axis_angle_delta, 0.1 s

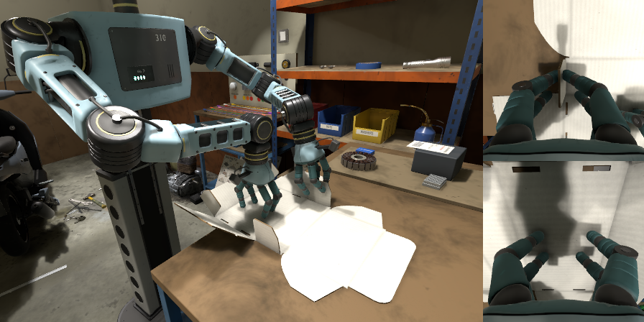R 402 54 867, 0 0 -100, -99 13 0, 60, tips 19 -36 131, 19 41 131, -19 28 130, -19 -32 130. L 519 176 898, 31 -4 -95, -13 -99 0, 0, tips 19 4 130, 19 -9 130, -19 -26 131, -19 26 131. Base. Camera 742 -449 1257, -56 73 -39, 80 59 -6

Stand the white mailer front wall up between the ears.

right position: 0.1 -0.2 -1.2; rotation: -0.51 0.86 -0.05 0.2; gripper: 6.5; thumb: 0.0 -0.6 0.1; index: 0.0 -0.1 0.1; middle: 0.0 1.3 0.1; ring: 0.0 -0.8 0.1
left position: -0.4 0.1 0.2; rotation: 0.24 0.96 0.14 0.2; thumb: 0.0 -1.4 -0.8; index: 0.0 1.7 -0.9; middle: 0.0 0.0 0.0; ring: 0.0 0.0 0.0
base: 0.0 0.0 0.0
